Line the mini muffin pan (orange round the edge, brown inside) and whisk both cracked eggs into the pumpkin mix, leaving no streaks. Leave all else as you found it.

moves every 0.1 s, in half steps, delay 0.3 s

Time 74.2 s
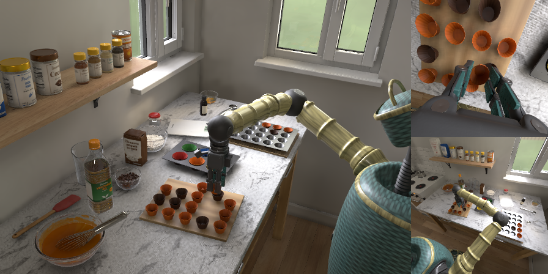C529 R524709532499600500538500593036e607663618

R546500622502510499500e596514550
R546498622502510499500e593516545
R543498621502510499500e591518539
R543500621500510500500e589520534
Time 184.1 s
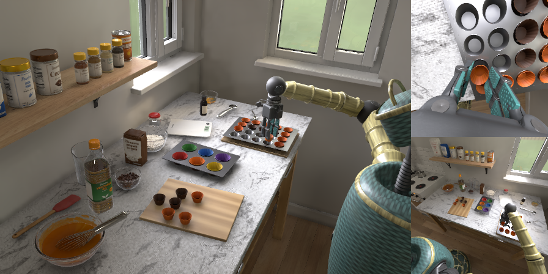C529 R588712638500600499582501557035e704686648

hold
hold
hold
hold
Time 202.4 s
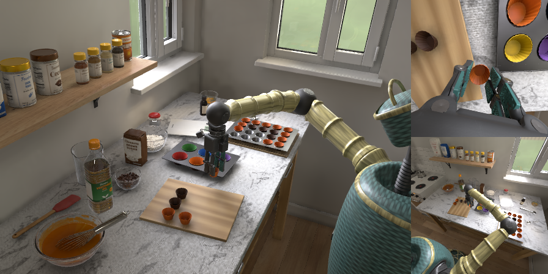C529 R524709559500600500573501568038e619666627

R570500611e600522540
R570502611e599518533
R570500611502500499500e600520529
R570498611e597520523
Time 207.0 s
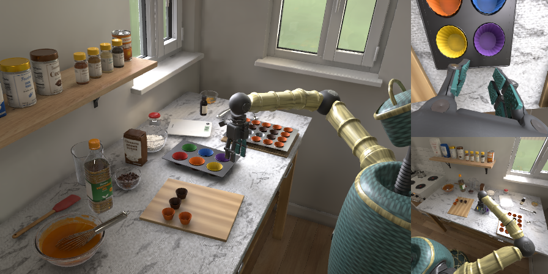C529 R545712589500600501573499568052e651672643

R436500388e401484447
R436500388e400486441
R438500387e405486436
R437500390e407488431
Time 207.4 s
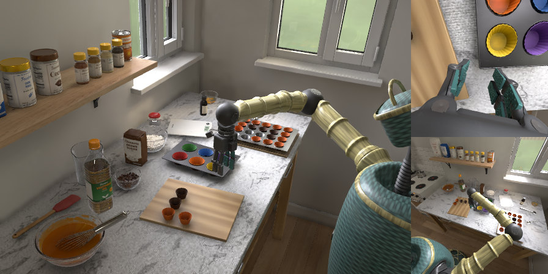C529 R531712564501600501573499568052e629668634

R437498390e409490426
R436498388
R437500390
R438500392
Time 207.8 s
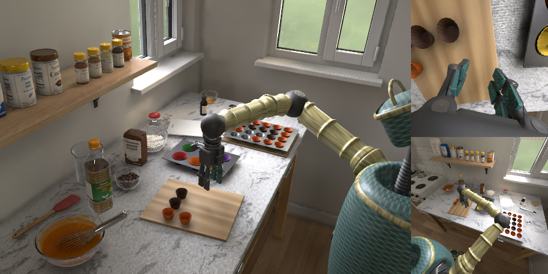C529 R518712540501600501573499568052e607665619

R440502397
R453510416
R467518443
R483516475498500501500
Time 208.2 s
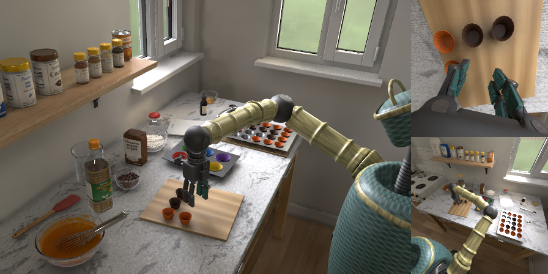C529 R503712512501600500573499568052e589663600

R494510496
R501504502
R500502500
hold
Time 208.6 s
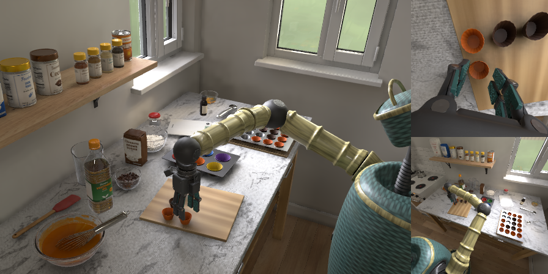C529 R497716502501600500573499568052e580664588

hold
hold
hold
hold
R503500501
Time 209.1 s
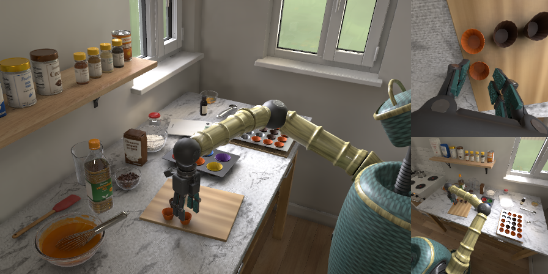C529 R497716502501600500573500568052e580664589

hold
hold
hold
R498514501
R497528499501498502500
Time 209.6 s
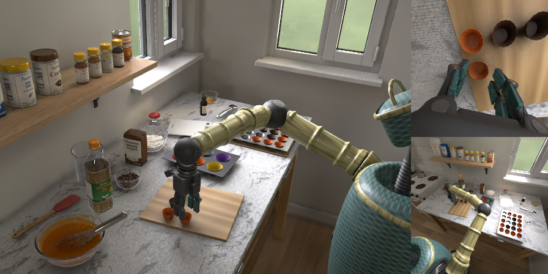C529 R497716502500600500573500568052e580664589

R499526498
R502514499500500500500
R500504500
hold
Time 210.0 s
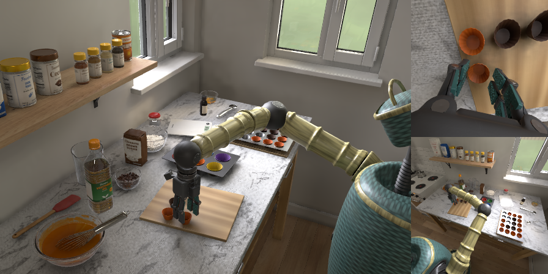C529 R497719502500600500573500568052e580666589

hold
R502500499500500500485
hold
hold
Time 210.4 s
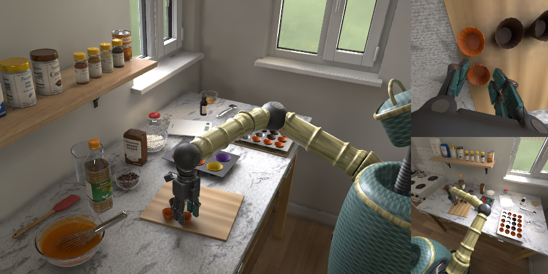C529 R497721502500600500573500568052e579666589

hold
hold
hold
hold
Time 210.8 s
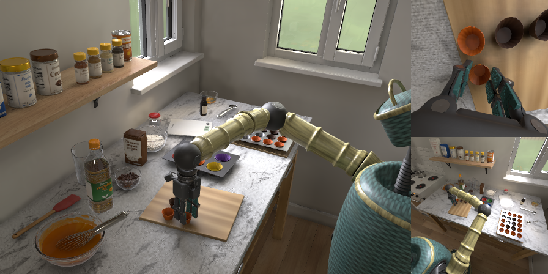C529 R497721502500600500573500568040e579666589

R500474500e502494499
R502448506e506482499
R517438534500502500500
R533448571500504500500
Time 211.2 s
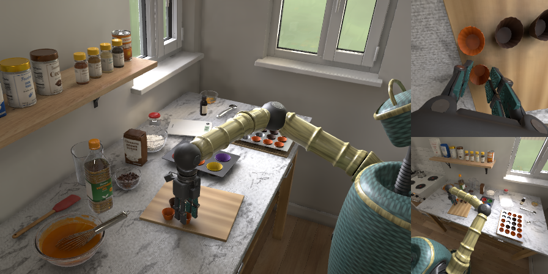C529 R497721502500600500573500568038e579666589

R546470602500504500500
R553490617500504500500
R554500620500506500500
R557500621499506498500e585514585
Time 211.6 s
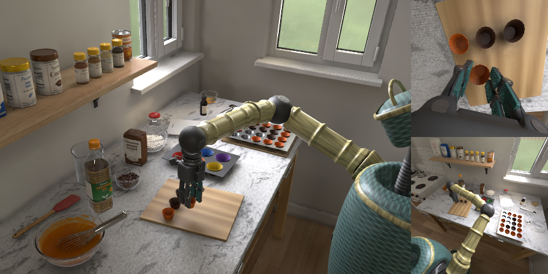C529 R501709513500600500574500567038e585662595

R557500621501506497500e587516580
R555500622501506497500e588514573
R554500620502506499500e590516568
R555500622502506499500
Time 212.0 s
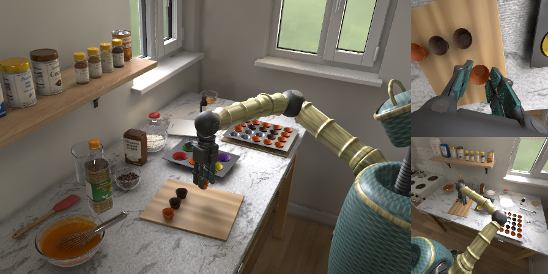C529 R513709539499600500577501564038e603663614

R555500622499506498500
R556500620499506498500
R556500620502506499500
R554498620502506499500e591518539
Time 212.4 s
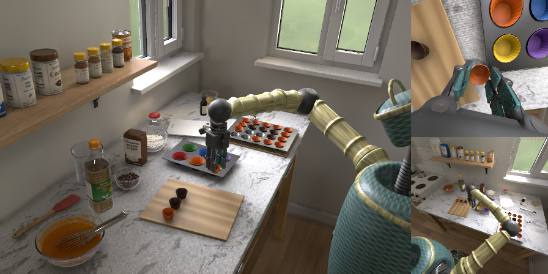C529 R525709566499600500580500561038e622666630

R554498620502506499500e587522534
R554500620502506499500e586516528
R556500620502506499500e582516523
R555498618500506500500e580518520
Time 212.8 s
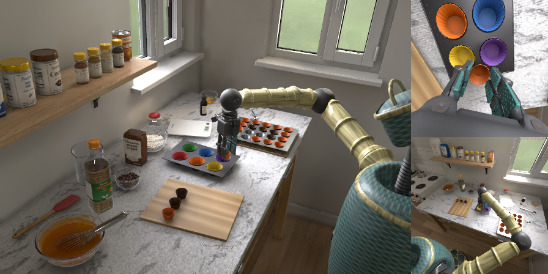C529 R537709592500600500582500557038e643670640

R553500619500506500500e574516516
R554500620502506499500e568514512
R554498620502506499500e563516510
R553500612502506499500
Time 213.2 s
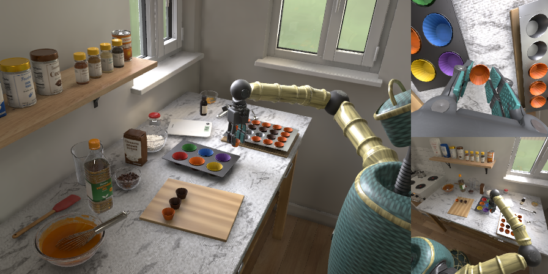C529 R549709619499600499585501553038e662674646

R540512587
R525522559502502499500
R512520528
R503512507
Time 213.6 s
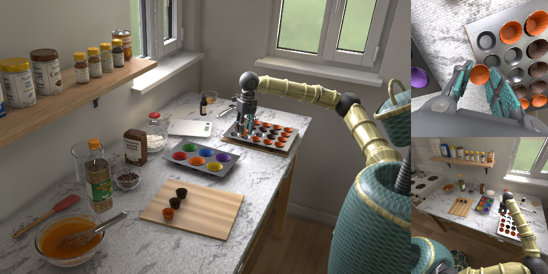C529 R560709645500600500587501549038e677677648

R499506498
hold
hold
hold
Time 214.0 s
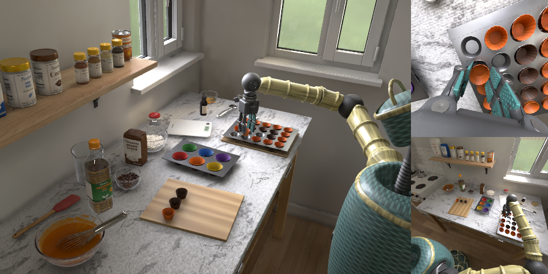C529 R563713650500600500587500549038e681679649

hold
hold
R498498496
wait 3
R499516498
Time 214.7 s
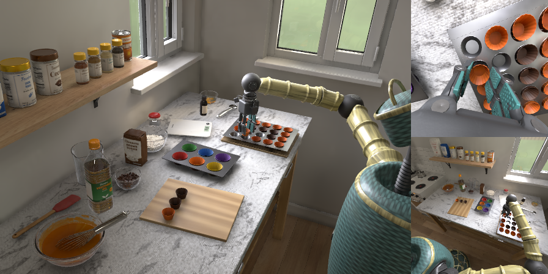C529 R563713650500600500587500549038e681679649

R498530496
R499528498
R500514500500502500514
hold
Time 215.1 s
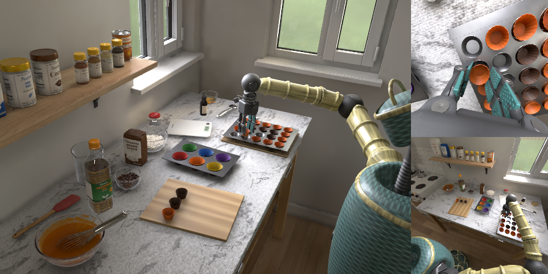C529 R563714650500600500587500549038e681680649

R501500497500500500500
hold
R498496496
R493476488
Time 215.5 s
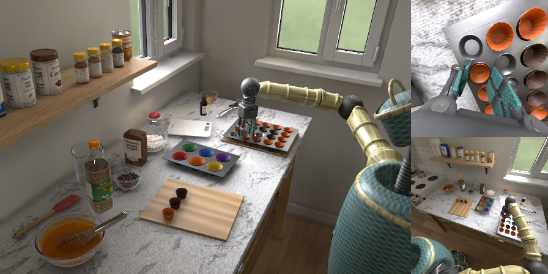C529 R563718650500600500588500548052e681681649

R484458474500502500500
R466466441500504500500e463486496
R447488407500506500500e441490495
R435500391500506500500e429486492
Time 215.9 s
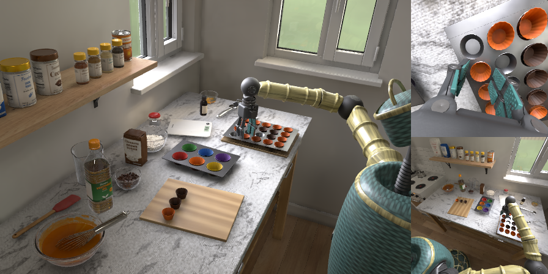C529 R563718649500600500587500548052e681680649

R434498387500506500500e425484489
R436498386500506500500e419484485
R436500386e418482481
R436500388498504501500e416482477
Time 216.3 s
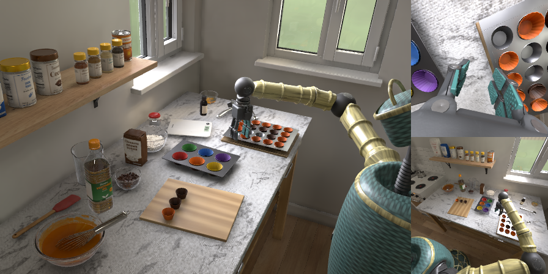C529 R552712631500600500589500545052e669677648

R436498388498506501500e413488474
R434500387498506501500
R434502387500506500500
R436500388500506500500
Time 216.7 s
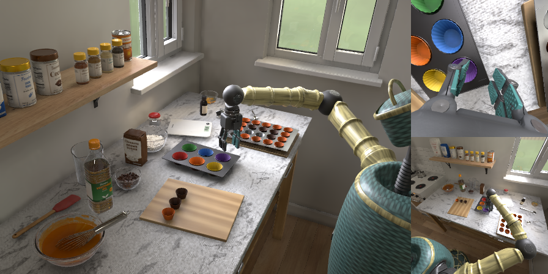C529 R538712607500600501591500542052e651673643

R436498388498504501500e408488455
R435498389498506501500e409492450
R435500389e408490444
R435500389501504502500e410488439
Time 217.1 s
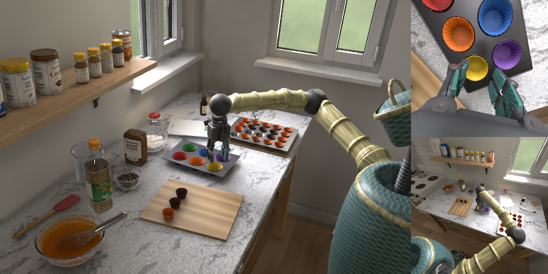C529 R526712585501600501593499538052e631669635

R436500388501506502500
R436500388498506501500
R435500389498506501500
R435500389499506503500
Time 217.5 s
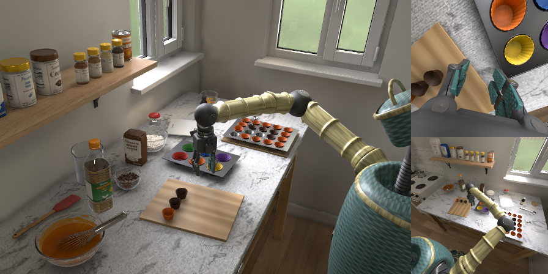C529 R510712557501600500594499534052e611666622

R436500388501506502500e421498412
R437498390
R439502394498504501500
R450510415499504503500
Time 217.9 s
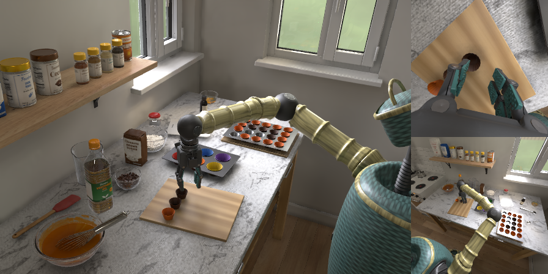C529 R496712533501600500596499529052e592664605

R467518443501504502500
R483516475
R494512496
R501506502
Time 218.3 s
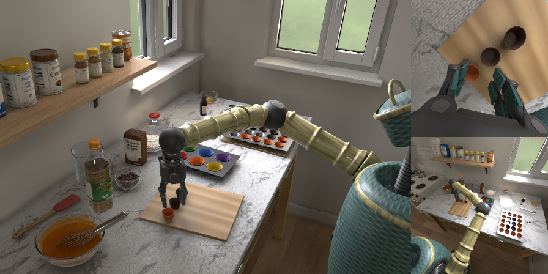C529 R484713510501600500597499526052e578664585

hold
hold
R500500500
hold
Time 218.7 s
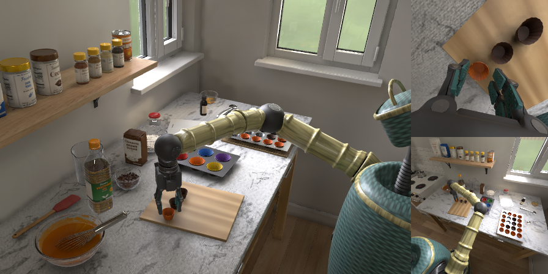C529 R482716507501600500597499525052e575665582

hold
hold
hold
R501500502
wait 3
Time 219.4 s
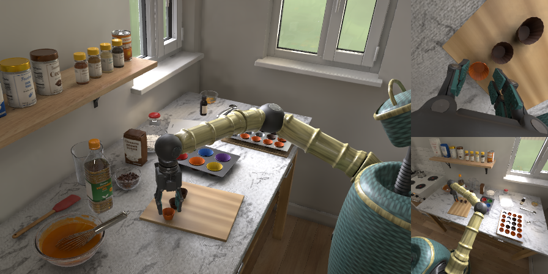C529 R482716507500600500597500525052e575665582

R499514498
R497528499498498501500
R497526499
R500514500
hold
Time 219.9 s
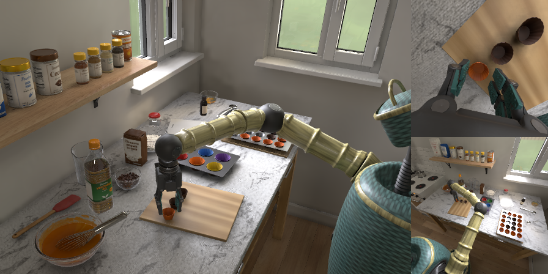C529 R482717507500600500597500525052e575666582

hold
R500500500500500500485
hold
hold
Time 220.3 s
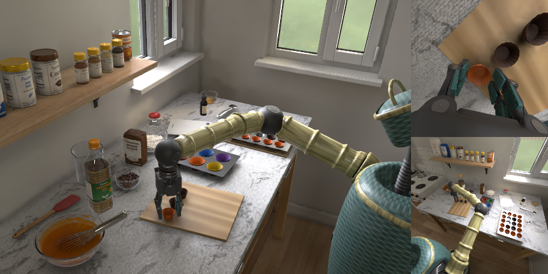C529 R482721507500600499597500526052e575668583

hold
hold
hold
hold
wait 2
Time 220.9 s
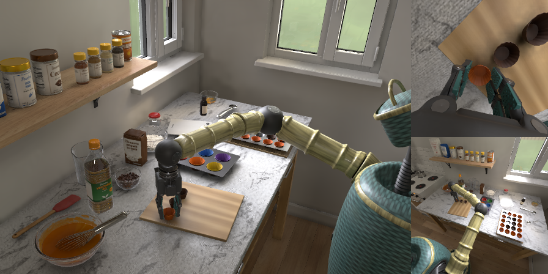C529 R481721507500600499597500526042e575668583

R500500500500500500497
hold
hold
hold
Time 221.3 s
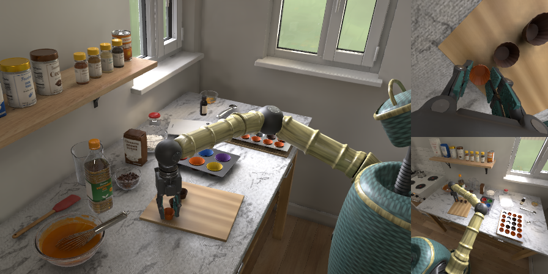C529 R481721507500600499597500526038e575668583

R500500500500500500496
R500500500500500500490
R500500500500500500510
hold
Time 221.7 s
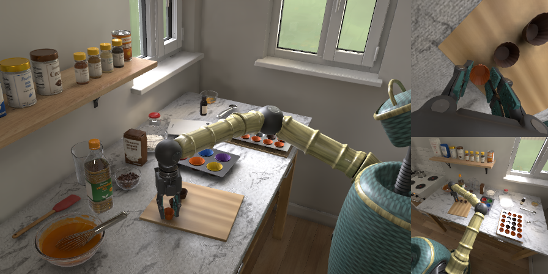C529 R481721507500600499597500526037e575668583

R500486500500500500497
R500458500
R511442519
R527442554
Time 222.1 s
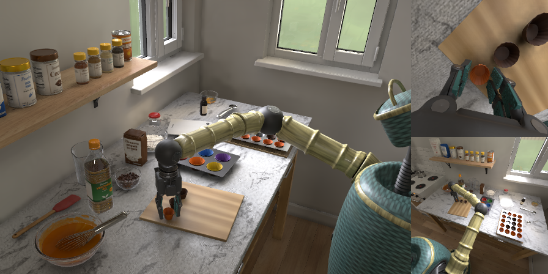C529 R481721507500600499597500526047e575668583

R541460591
R553482612
R558496619500500500497
R557500621e576512591
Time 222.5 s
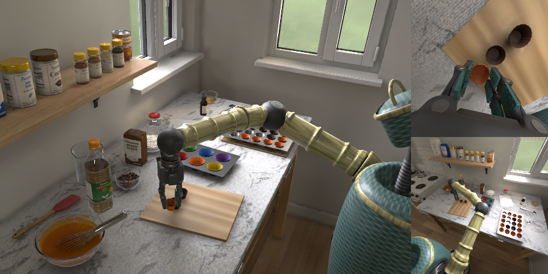C529 R484711512500600499597500526036e579663586

R558500623e578514586
R558502623e580512579
R559500622e584508573
R559500621e586510568
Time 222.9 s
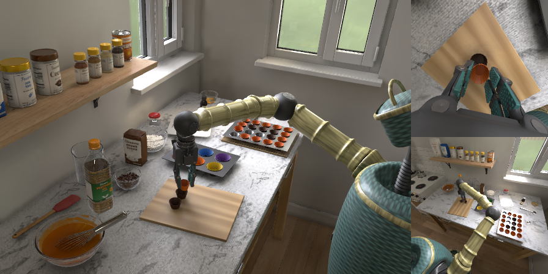C529 R495708537499600499597501526036e594663606

R557500621e583516562
R557500621
R559500621
R559500621
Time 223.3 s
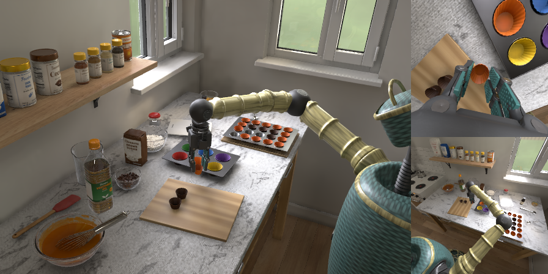C529 R508709564499600499597501526035e613665623

R557500621
R557500621e579516536
R557498621e577518532
R556498620e575516527
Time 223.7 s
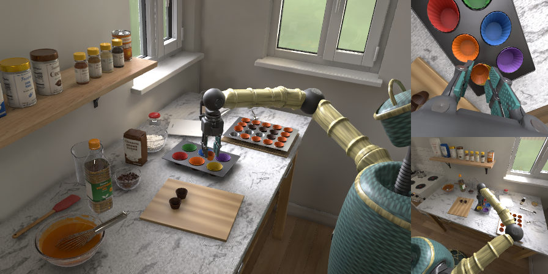C529 R520709591499600499597501526035e632668635

R558500619e573514523
R558500619e567514519
R557498621e564512516
R556500620e556512513
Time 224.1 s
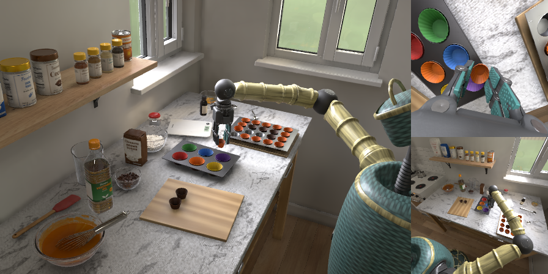C529 R533709618500600499597501526035e649672642

R549506603e548512510
R537518576e534514507
R520522541
R506516515
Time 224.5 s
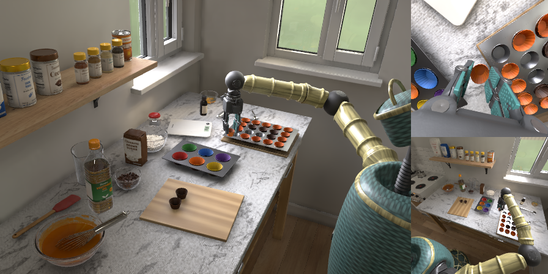C529 R545709645500600498596501526035e663675646

R498508501
hold
R499502498
hold
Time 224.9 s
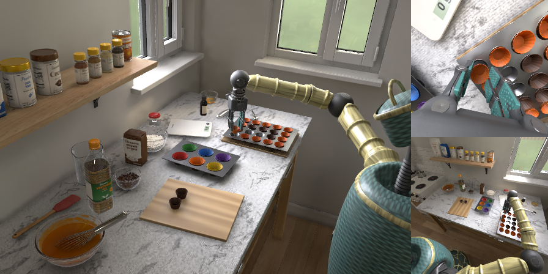C529 R550713656500600499597501526035e669677648

hold
hold
hold
R499498498
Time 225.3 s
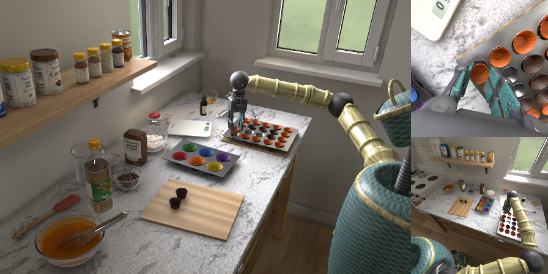C529 R550713656500600499597500526035e669677648

R498498496
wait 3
R499514498
R498528496
R499526498
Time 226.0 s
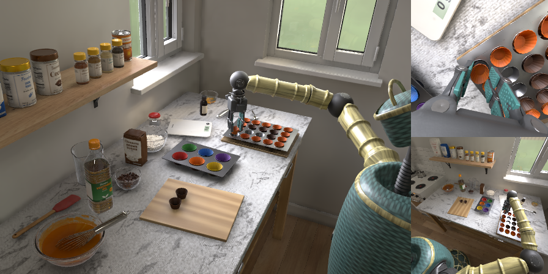C529 R550713656500600499597500526035e668677648

R499512498502500499517
R501504497
hold
hold
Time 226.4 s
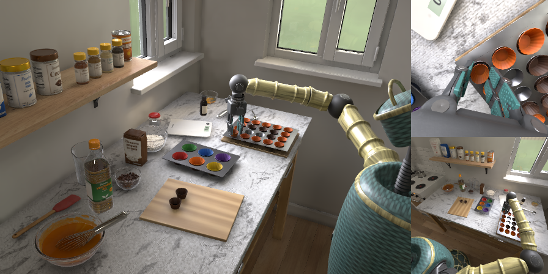C529 R550718656500600499597500526035e669679648

R499496498
R493476490
R487458475
R469466439
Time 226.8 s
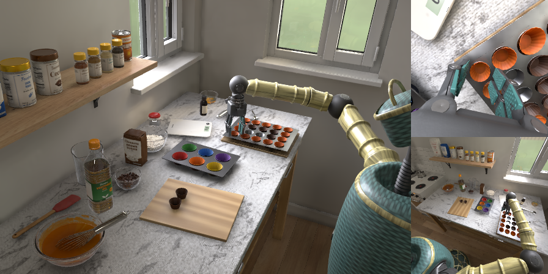C529 R550718655500600500597500526052e669679648

R453486407e455488491
R444498389e448494490
R442500386e440492487
R444500385e436492484
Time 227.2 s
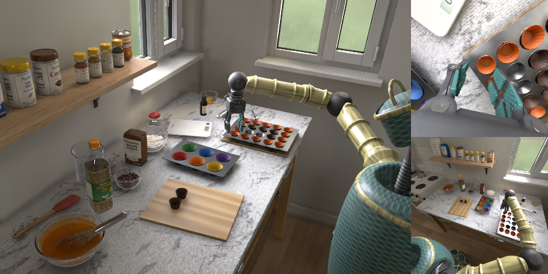C529 R548713652500600500597500526052e665676647

R444500385
R443500387
R443498387
R442500386
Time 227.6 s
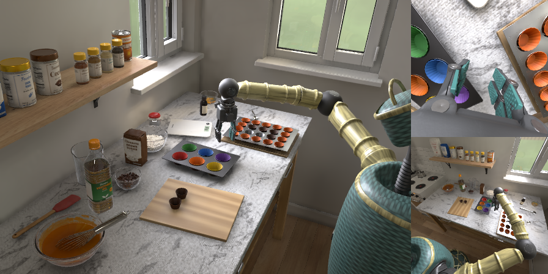C529 R535712625500600500597500526052e652674644

R442500386e422492466
R445500387e421494462
R445500387e421494458
R443498387501502502500
